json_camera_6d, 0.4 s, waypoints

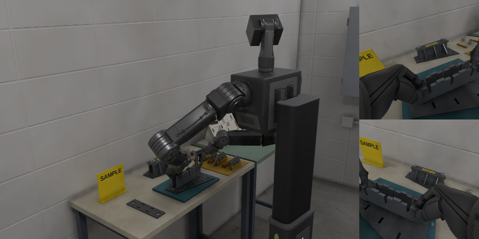R 98 246 1888, -27 96 -7, -74 -16 66, 1, tips 12 30 106, 22 43 106, 5 45 105, -8 36 47, -18 35 42. L -5 285 1772, 31 74 59, 79 14 -59, 1, tips 13 -30 104, 20 -44 106, 4 -45 105, -9 -36 47, -18 -35 43. Base. Camera 870, -3 -96 -29
{"right": {"position": [0.098, 0.246, 1.888], "rotation": [-0.623, -0.226, -0.749, -0.736, -0.157, 0.659], "gripper": 0.001, "thumb": [0.012, 0.030, 0.106], "index": [0.022, 0.043, 0.106], "middle": [0.005, 0.045, 0.105], "ring": [-0.008, 0.036, 0.047], "little": [-0.018, 0.035, 0.042]}, "left": {"position": [-0.005, 0.285, 1.772], "rotation": [0.521, -0.654, 0.549, 0.795, 0.137, -0.592], "gripper": 0.001, "thumb": [0.013, -0.030, 0.104], "index": [0.020, -0.044, 0.106], "middle": [0.004, -0.045, 0.105], "ring": [-0.009, -0.036, 0.047], "little": [-0.018, -0.035, 0.043]}, "base": [0.000, 0.000, 0.000]}

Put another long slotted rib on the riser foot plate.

{"right": {"position": [0.098, 0.252, 1.891], "rotation": [-0.614, -0.229, -0.755, -0.741, -0.161, 0.652], "gripper": 0.000, "thumb": [0.014, 0.052, 0.097], "index": [0.018, 0.034, 0.102], "middle": [0.004, 0.040, 0.102], "ring": [-0.008, 0.036, 0.047], "little": [-0.018, 0.035, 0.042]}, "left": {"position": [-0.005, 0.291, 1.774], "rotation": [0.520, -0.654, 0.550, 0.796, 0.137, -0.590], "gripper": 0.000, "thumb": [0.016, -0.049, 0.097], "index": [0.017, -0.036, 0.103], "middle": [0.004, -0.039, 0.102], "ring": [-0.009, -0.036, 0.047], "little": [-0.018, -0.036, 0.043]}, "base": [0.000, 0.000, 0.000]}
